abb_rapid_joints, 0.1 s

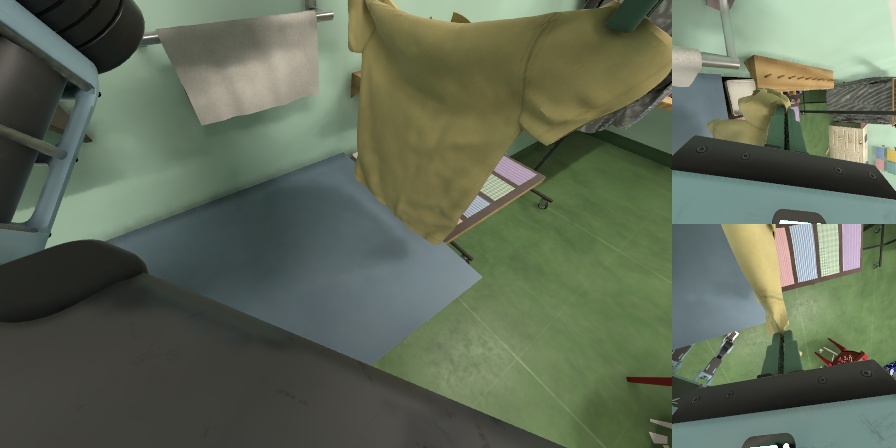R joints 163 20 -104 76 -64 99 -1, 526 -129 482, 28 -9 -96, 76 -59 27, 4. L joints 143 21 -94 52 87 -64 76, 758 181 477, 75 -13 -65, 39 -70 60, 3. Torso joints 418. Base. Head 20 52. Camera 179 26 518, 58 21 -78, 35 -94 0
T_ROB_R: MoveAbsJ [163.1,20.1,-104.1,75.5,-64.1,99.0,-1.0], vmax, fine, tool0;
T_ROB_R: g_MoveTo 3.6;
T_ROB_L: MoveAbsJ [143.0,20.6,-94.1,51.8,87.4,-64.3,76.1], vmax, fine, tool0;
T_ROB_L: g_MoveTo 2.6;
Set_torso [417.8];
Set_base [0.0,0.0,0.0];
Set_head [20.2,51.6];

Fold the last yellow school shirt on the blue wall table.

T_ROB_R: MoveAbsJ [163.0,20.2,-104.3,76.8,-64.4,98.6,-0.2], vmax, fine, tool0;
T_ROB_R: g_MoveTo 6.5;
T_ROB_L: MoveAbsJ [142.6,21.8,-94.1,53.9,86.9,-63.6,77.4], vmax, fine, tool0;
T_ROB_L: g_MoveTo 0.0;
Set_base [0.1,-0.2,0.0];
Set_head [20.1,51.5];
